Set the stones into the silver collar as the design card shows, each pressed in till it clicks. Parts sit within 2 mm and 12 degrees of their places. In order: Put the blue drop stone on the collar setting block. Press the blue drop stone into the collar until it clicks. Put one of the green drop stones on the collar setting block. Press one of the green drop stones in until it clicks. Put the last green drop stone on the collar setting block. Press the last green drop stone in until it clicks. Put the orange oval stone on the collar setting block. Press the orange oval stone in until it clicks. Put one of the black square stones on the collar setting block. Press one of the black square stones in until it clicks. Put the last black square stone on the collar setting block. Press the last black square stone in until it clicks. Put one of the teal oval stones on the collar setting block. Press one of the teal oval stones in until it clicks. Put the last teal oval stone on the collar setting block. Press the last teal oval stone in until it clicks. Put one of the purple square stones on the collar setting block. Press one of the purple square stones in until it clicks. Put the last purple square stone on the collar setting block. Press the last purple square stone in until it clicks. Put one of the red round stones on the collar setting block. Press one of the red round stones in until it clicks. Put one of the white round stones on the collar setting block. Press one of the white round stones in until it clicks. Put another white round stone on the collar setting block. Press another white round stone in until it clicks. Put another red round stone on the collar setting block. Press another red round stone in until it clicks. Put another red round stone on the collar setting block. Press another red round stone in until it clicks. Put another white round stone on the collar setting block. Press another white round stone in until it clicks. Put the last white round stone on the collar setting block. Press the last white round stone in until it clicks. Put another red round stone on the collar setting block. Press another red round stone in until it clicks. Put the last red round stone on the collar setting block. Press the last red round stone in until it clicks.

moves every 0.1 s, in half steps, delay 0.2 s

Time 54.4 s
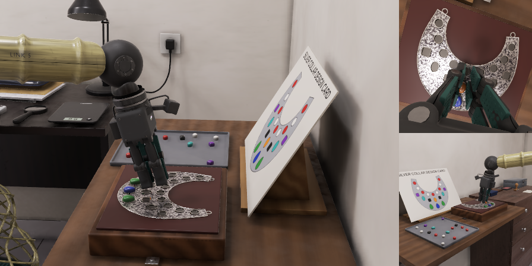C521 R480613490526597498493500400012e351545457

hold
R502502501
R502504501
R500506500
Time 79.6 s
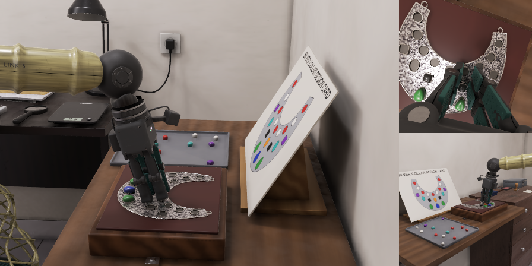C521 R480616482526597498493500400021e350547455

R502494501
R503486502
R504482501
R506484502
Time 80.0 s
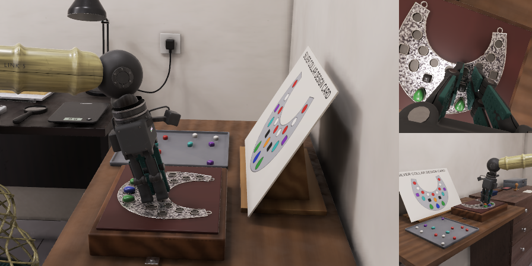C521 R481614482526597498493500400018e350547456

R506490502
hold
hold
R500500500500500500482
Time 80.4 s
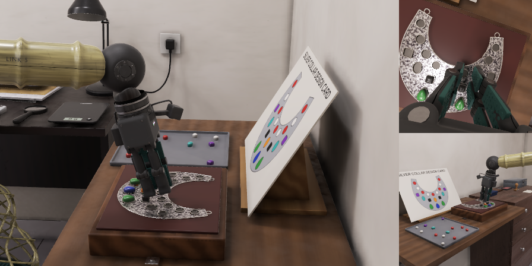C521 R482612482526597498493500400018e351545456

hold
hold
hold
hold
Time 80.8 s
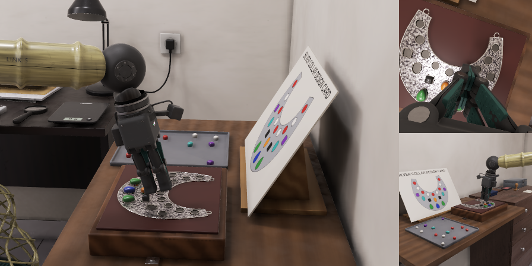C521 R482612482526597498493500400000e351546456

R499504502
R499508502
R500512500
R500512500
R500514500
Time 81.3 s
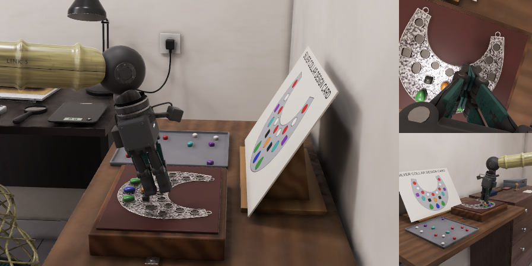C521 R482613482526596498493500400000e351546456

R500518500
hold
hold
hold
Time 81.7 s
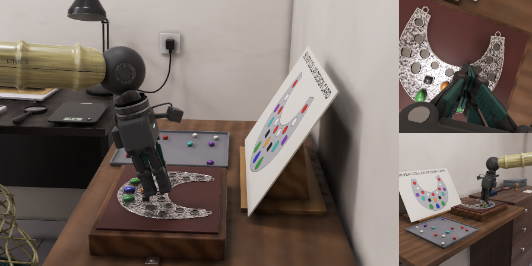C521 R482614482526597498493500400000e351546456

R500504500
R501490506e498502499
R497472530e502492504
R496458562500496500521e509478512
R496464596500492500500e519470519
R496480619499490502500e528472523
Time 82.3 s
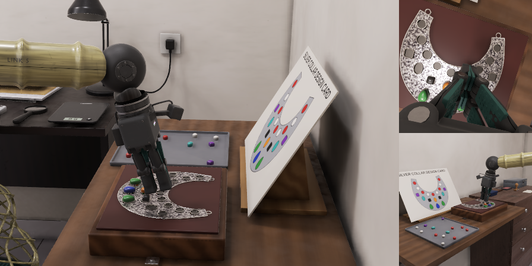C521 R481610485526597498493500400000e352544457

R494494625499486502500e535480523
R493500627500482500500e537480525
R493502627503482500500e539478529
R495504628502482501500e543480532
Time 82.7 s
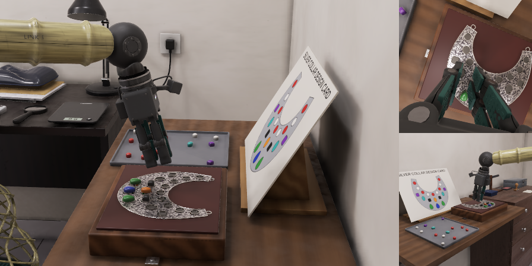C521 R481606510526597500502499400021e358538462

R496508626502482501500e548482536
R493512627500482500500e551484538
R492514626500482500500e553486539
R493518624502482501500e557488544
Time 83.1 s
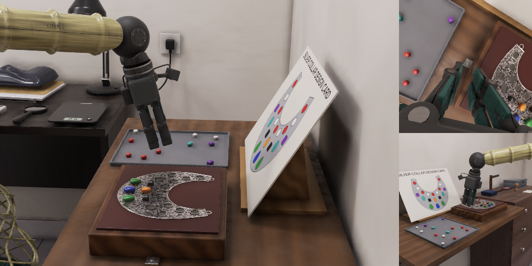C521 R479608541525597504517499402021e369534470

R494524625503482500500e559490548
R494530622503482500500e560494550
R494532605500482500500e555500546
R495534588500482500500e549506539
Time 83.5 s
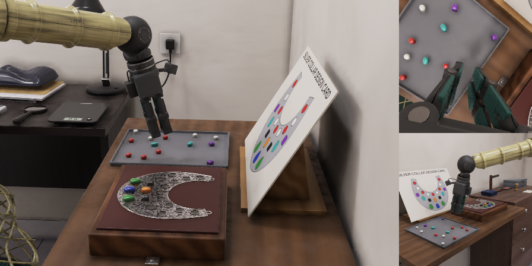C521 R478612564525597507528499404021e382531481

R497536565503486500500e537512527
R497534545503488500500e527510520
R498528523e516512509
R498520509e509512502
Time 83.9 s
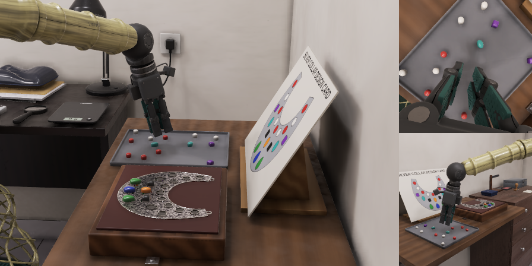C521 R477620582524597510539500408021e390533488

R499510502
hold
R500498500500498500500
hold
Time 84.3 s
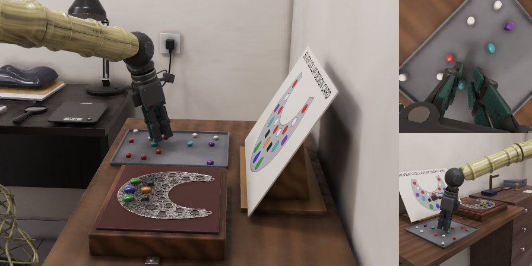C521 R477623584524597511541500409021e392534488

R500500500500500500500
R499502502500502500500
R500504503500506500500
R502508501500510500500
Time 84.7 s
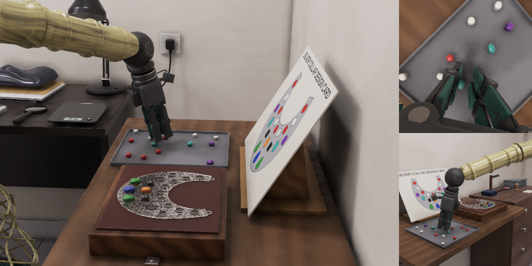C521 R477623584523597511542500409021e392534488

R502512501
R502514501
R500512500
R500508500
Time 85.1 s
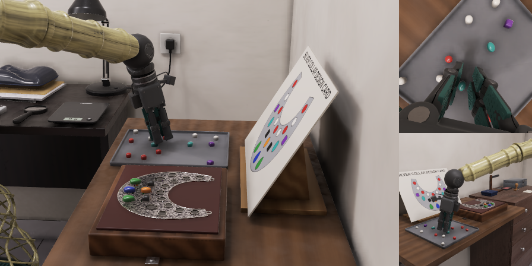C521 R477625584524597510537500407021e393534489

R499504502
hold
hold
R500500500500500500487
